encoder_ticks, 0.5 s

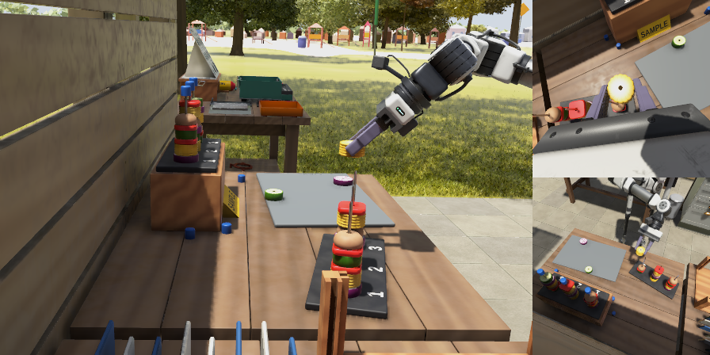R joints 59 108 -87 106 -117 80 83, 850 -113 197, 60 -36 -71, -51 -86 0, 42. Torso joints 570. Base. Camera 1359 780 403, -34 -90 -26, -94 34 3
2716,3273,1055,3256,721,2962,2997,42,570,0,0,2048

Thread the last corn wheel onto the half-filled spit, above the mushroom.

2652,3268,1040,3236,709,2985,3030,36,569,0,0,2048
